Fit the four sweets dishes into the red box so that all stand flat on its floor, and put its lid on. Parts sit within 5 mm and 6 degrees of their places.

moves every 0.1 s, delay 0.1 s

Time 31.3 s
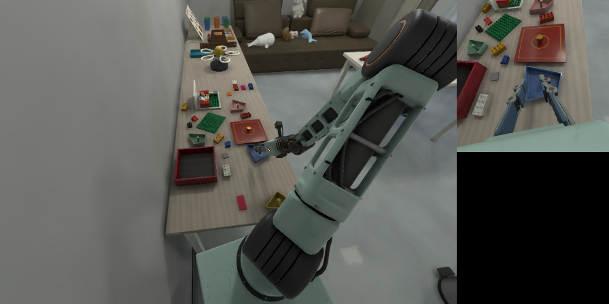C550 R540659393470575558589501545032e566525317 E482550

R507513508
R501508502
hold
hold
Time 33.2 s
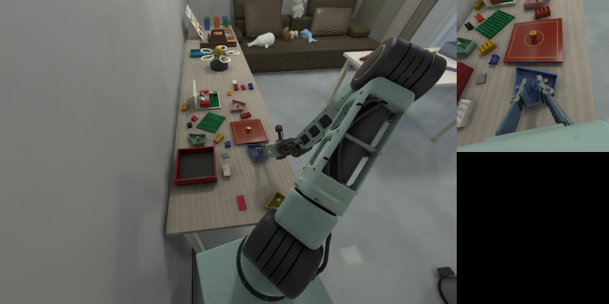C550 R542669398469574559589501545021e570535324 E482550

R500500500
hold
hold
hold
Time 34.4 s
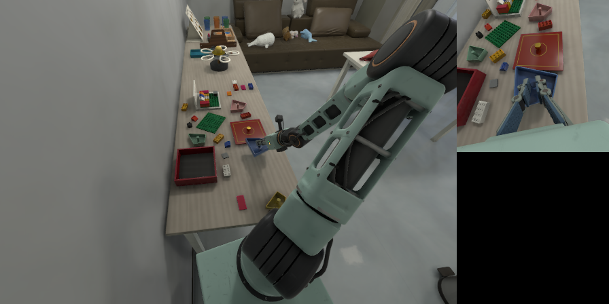C550 R538653397469574559589500546014e567525316 E482550

R450485493500498500500
R446493492500497500500
R445498491500497500500
R446499491500497501500
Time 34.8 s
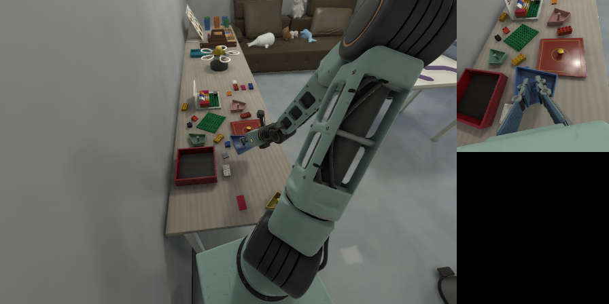C550 R516647394467575558587500549014e552516315 E482550

R446499491500497501500
R447500491500497500500
R446500492500496500500
R445501491e450498503
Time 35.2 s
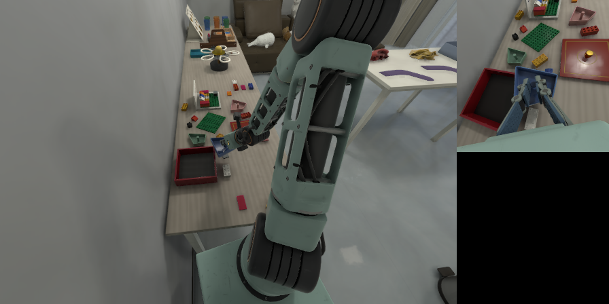C550 R493648390465575557585501552014e534514319 E482550

R448503491500497500500e443500501
R451506492500497500500e446504500
R465511494500498500500e458508502
R479513497e471510505
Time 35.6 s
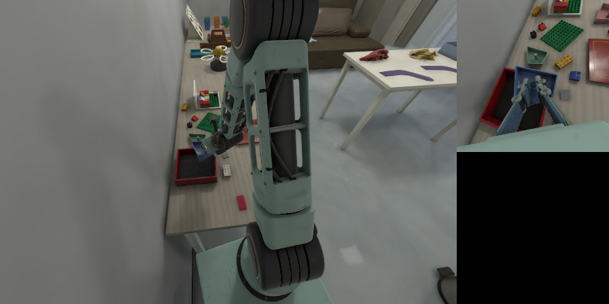C550 R472650387462575555583501556014e512515321 E482550

R492509498e486507504
R498502499
hold
hold
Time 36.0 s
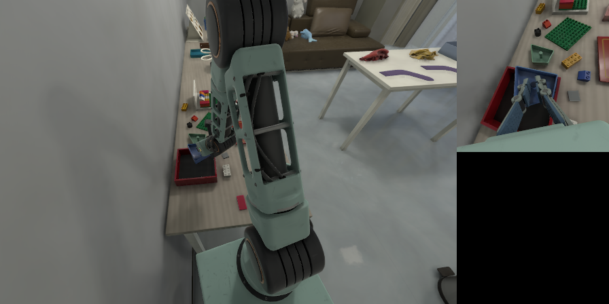C550 R468653386462575555583501556014e504517322 E482550

R500505499
R500511498e491508507
R500514499e488511509
R501514500e488511509
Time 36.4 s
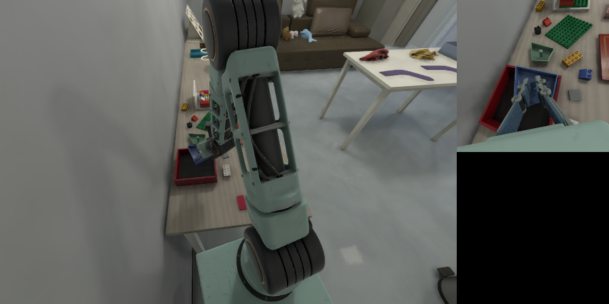C550 R468656386462575555583501556014e503519323 E482550

R501513501
R501513501
R501513501
R501514501
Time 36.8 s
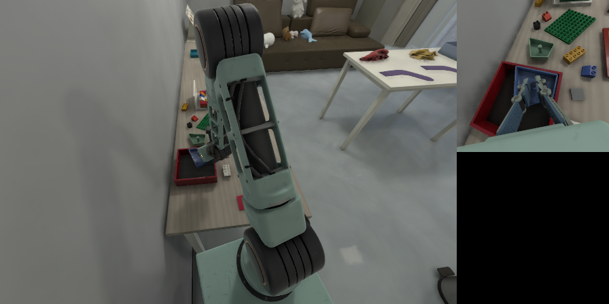C550 R469662386462575555583501556014e499524328 E482550

R501513501
R501511500
R501506500
R500502500
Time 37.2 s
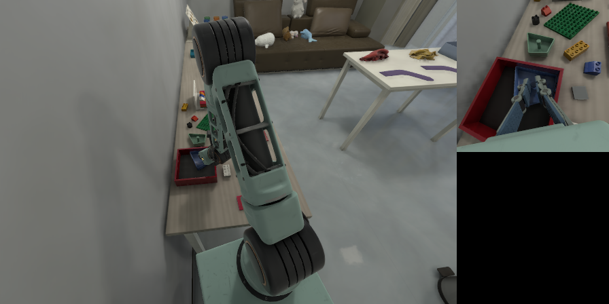C550 R469668387462574555583500556014e497529332 E482550

hold
hold
R500502500500500500510
hold
hold
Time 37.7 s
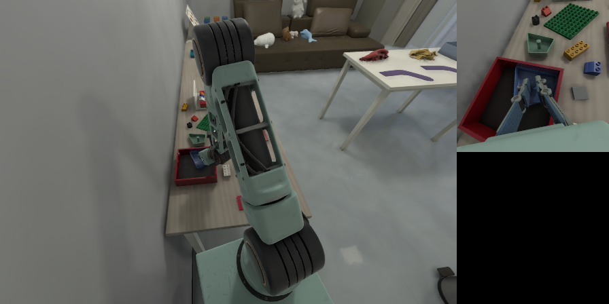C550 R469668387462574555583500556019e497529332 E482550

hold
R500494499
R500485500
R504475497500499500509
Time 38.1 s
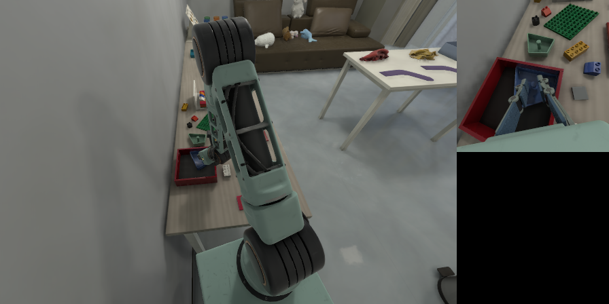C550 R469666387462574555583500556024e497529332 E482550

R511466493500498500500
R523469485499497500500
R534479478499496500500
R542490475500495500500
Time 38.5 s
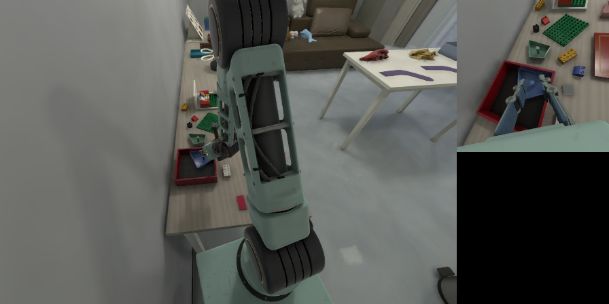C550 R476654382461575553581501559033e505518323 E482550

R546496475500494500500
R549499478499493500500
R550500483499493500500
R550500484500494500500
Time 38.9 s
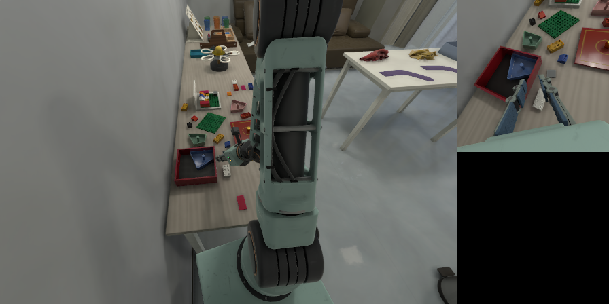C550 R496652372456575550575500566033e519513320 E482550

R549501481500494499500
R549501477499494499500e532501495
R547501474499495500500
R543500470499495500500
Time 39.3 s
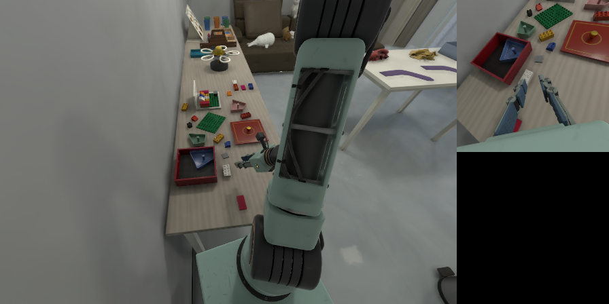C550 R517651363452575546569500572033e533513318 E482550

R539500466499494499500
R537501462499494499500
R535501459499495500500
R534503459499494500500
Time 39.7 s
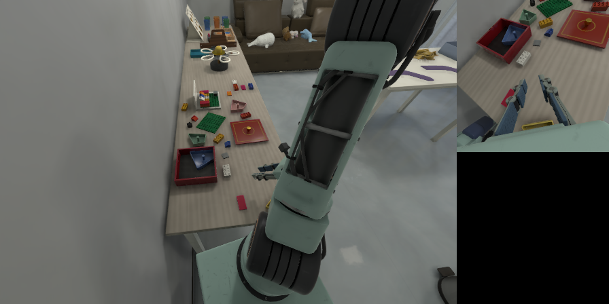C550 R534651348449575542564500577033e544514316 E482550

R535505461500494499500
R535513466499494499500
R532523472499495500500
R524528482499496500500
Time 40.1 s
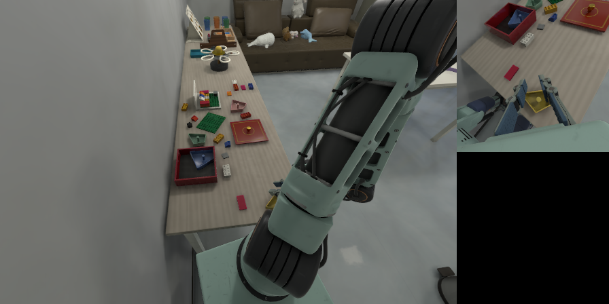C550 R548655332446576537557500582033e556518315 E482550

R513526491
R504518497
R501508500
hold
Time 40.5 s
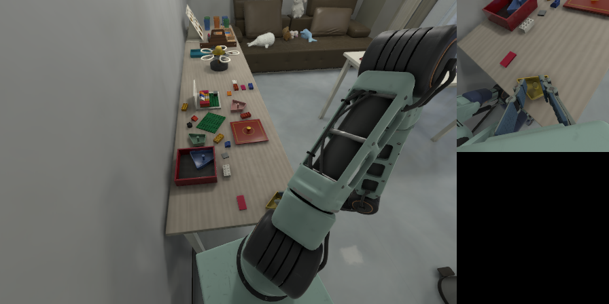C550 R553664328445575536555501583033e567529320 E482550

hold
hold
R498505502
R497509503500499500489
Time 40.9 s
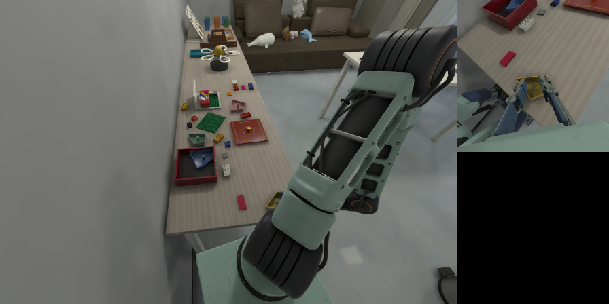C550 R553664328445576536555501583033e567529320 E482550

R498510503
R499508501
hold
R500501500
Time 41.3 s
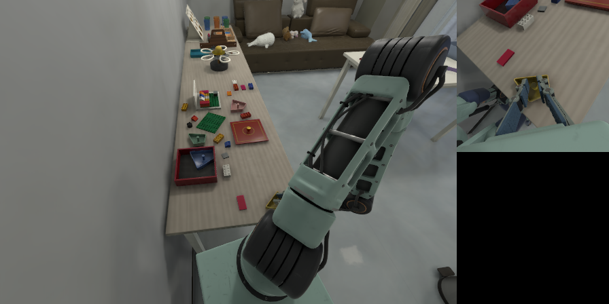C550 R552668329445576535554501584022e568532322 E482550

hold
R500500500500500500478
hold
hold
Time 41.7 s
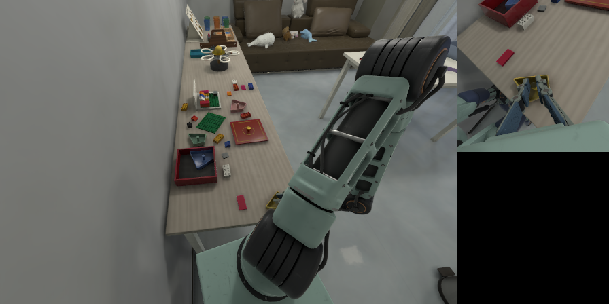C550 R552668329445576535554501584015e569532322 E482550

hold
hold
hold
R500495500
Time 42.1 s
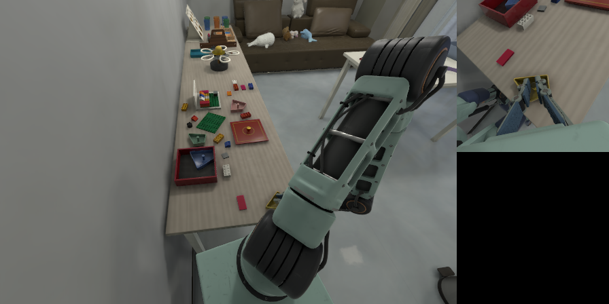C550 R552668329445576535554501584014e569532322 E482550

R500485500
R497472501
R493461504500498500500
R482460509500496500500
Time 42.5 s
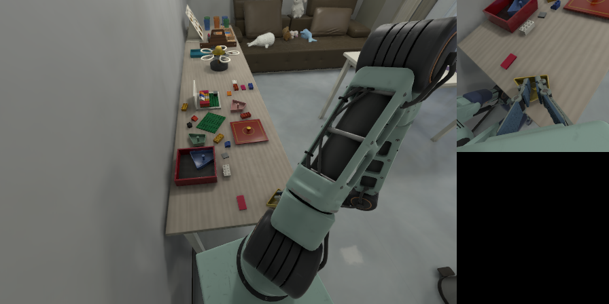C550 R552660330445576535554500584014e564526319 E482550

R469467517500493500500
R458479522500491501500
R454489524500490501500
R452495525501490501500
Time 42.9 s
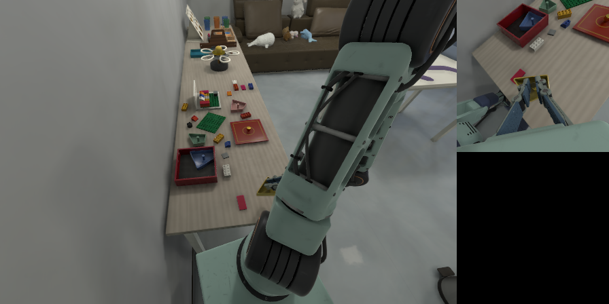C550 R538648337442576528545501589014e548513313 E482550

R452498525501490501500
R452499526501490501500
R452500526501490501500
R452500525500490500500
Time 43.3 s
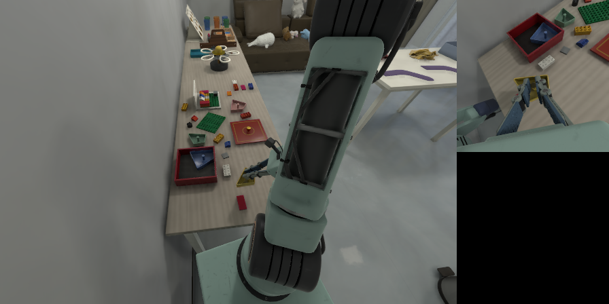C550 R517647348438576519530501595014e537512315 E482550

R453500525500490500500
R453499526501490501500
R453499526501490501500
R453500525501490500500
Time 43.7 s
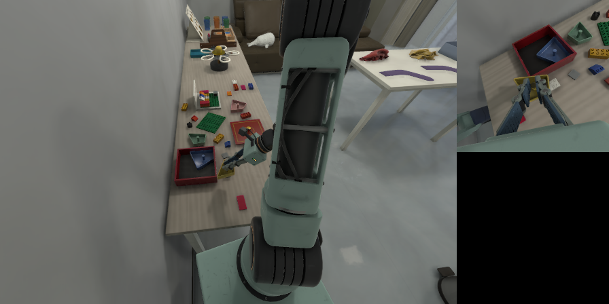C550 R496647359435576509515501599014e528514320 E482550

R453500525501490500500
R452499526500490501500
R452499526500490501500
R452500525501490500500
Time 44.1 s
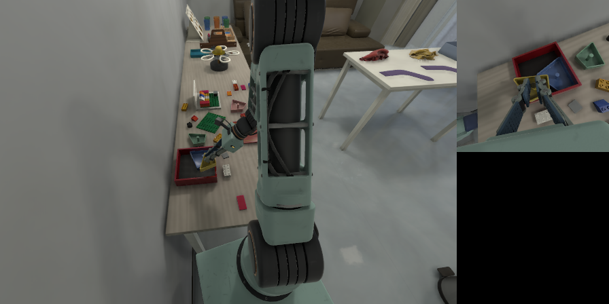C550 R476647370435576498499502600014e518518326 E482550

R453500525501490500500
R455502524501490501500
R455505524501490501500
R463510520501493500500
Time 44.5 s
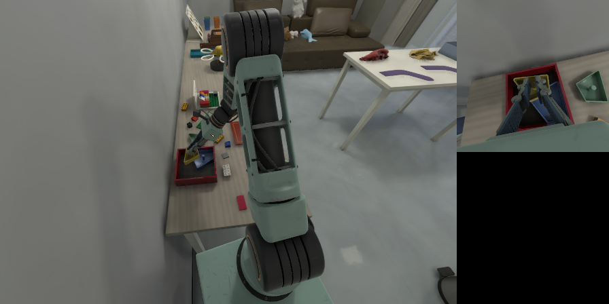C550 R455648381435575488483501598014e508526333 E482550

R477513512501496500500
R490511506501498501500
R497505503
hold
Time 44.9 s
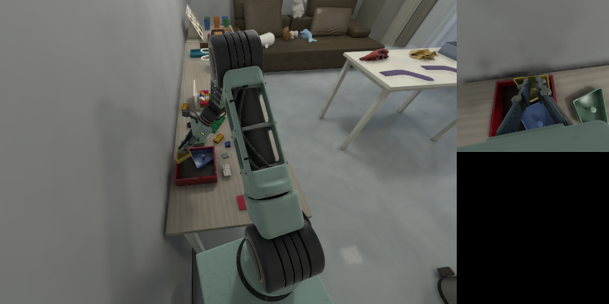C550 R446653386436575484476500597014e502535338 E482550

hold
R501500500
R501500500
hold
R501500500
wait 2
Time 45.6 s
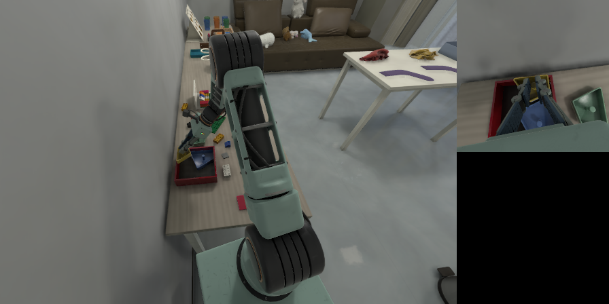C550 R446653386436575485477500597014e503535339 E482550

hold
R500505500
R500510500499500500500
R499513500e496510506
R499513500e495509505
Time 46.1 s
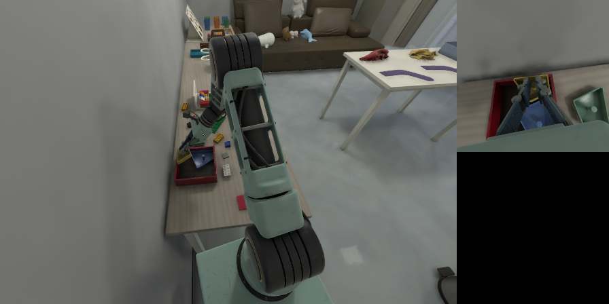C550 R446655386436575484477501597014e502537340 E482550

R499514499
R500514500
R499513502
R499513503
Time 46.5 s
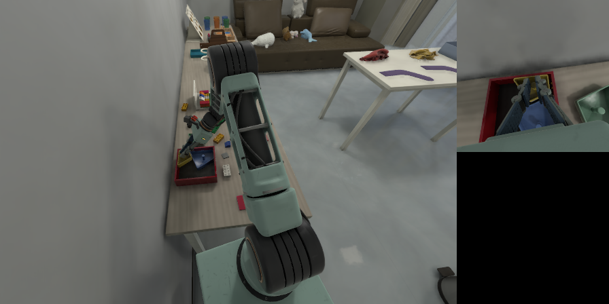C550 R446661386436575484477501597014e501541342 E482550

R499512503
R500511503
R500506502
hold
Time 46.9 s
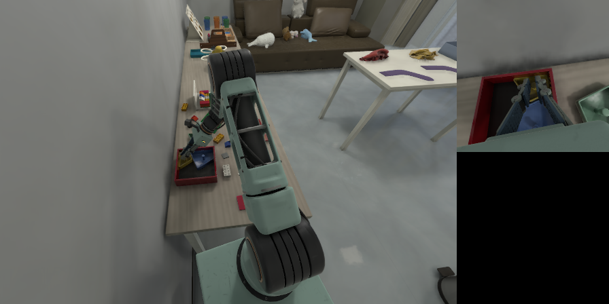C550 R445667387436575484477501597014e501545345 E482550

hold
hold
R500501500500500500510
hold
hold
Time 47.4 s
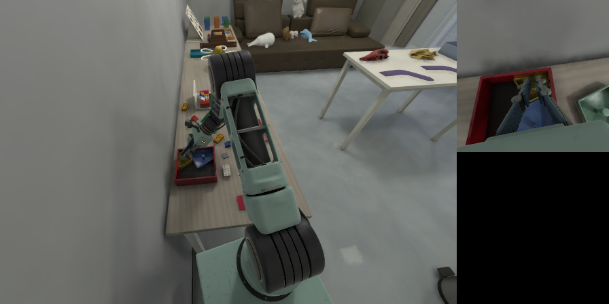C550 R445667388436575484477501597017e501546345 E482550

hold
R500498500
R500491500
R500483500500500500509
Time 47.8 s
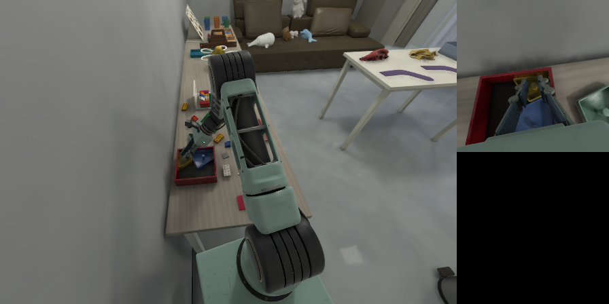C550 R445667388436575484477501597024e501546345 E482550

R501472500
R504463501
R512461504
R519466506
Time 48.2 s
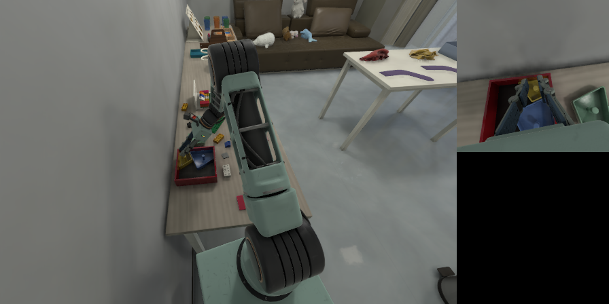C550 R446656388436575484477501597024e502538341 E482550

R518474506
R513483504
R506493502
hold
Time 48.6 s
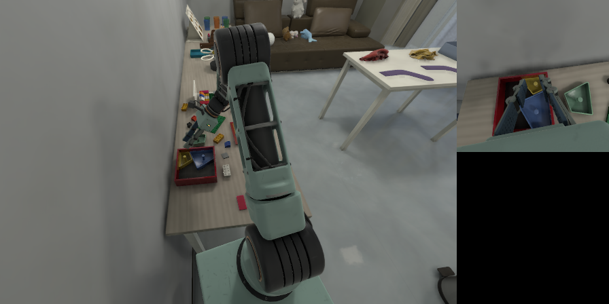C550 R453644390436575484477501597033e505532337 E482550

hold
R500500500
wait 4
R499500500
hold
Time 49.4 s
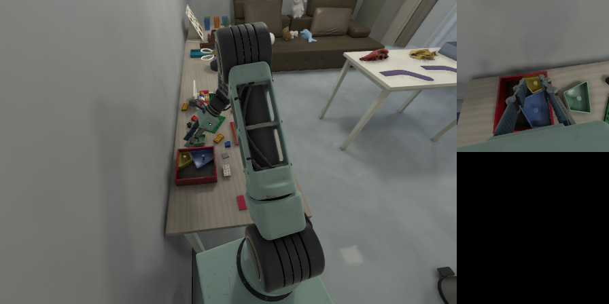C550 R454644390436575484477501597033e506532337 E482550

hold
hold
E493508
E473530
E450556
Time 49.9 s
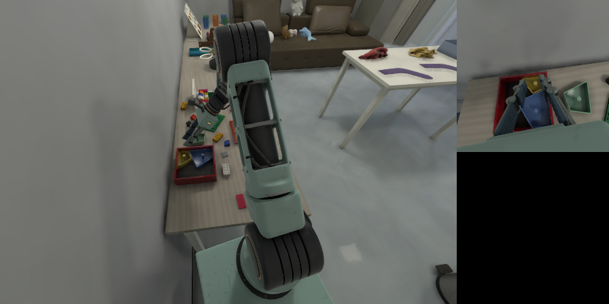C550 R451643390436575483475501597033e504531337 E481551

E437571
E443565
hold
hold
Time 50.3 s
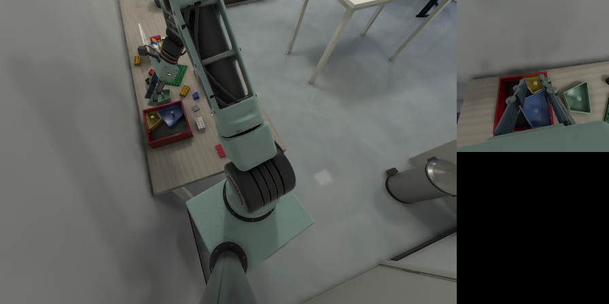C566 R415639379442575469453501588033e479527340 E468566

hold
hold
hold
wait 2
B498499500
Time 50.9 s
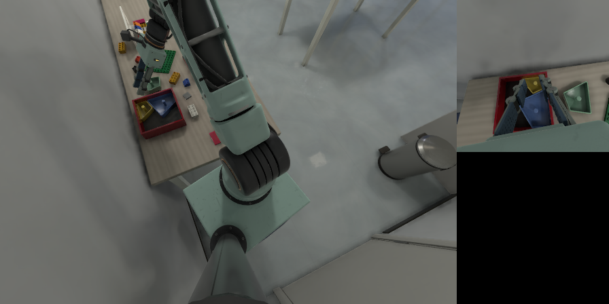C568 R410639377443575466450501587033e475527340 E466569

B492494500
B481487500
B470480500
B461474500
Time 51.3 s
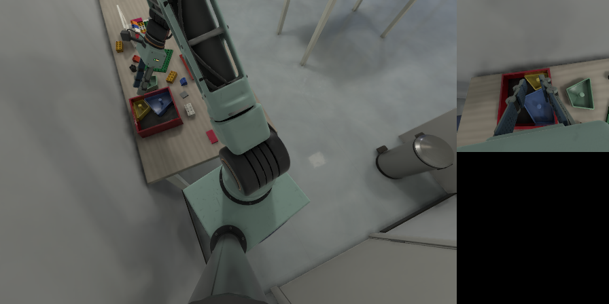C568 R411639376443575466450501587033e474527341 E466569

B455470500
B451468499
R501499500 B451468499
B453469500
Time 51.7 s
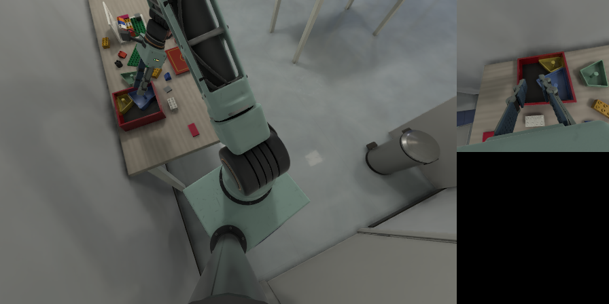C568 R410639377443575466450501587033e472527342 E466569

B459472500
B466477500
B475483500
B486491500
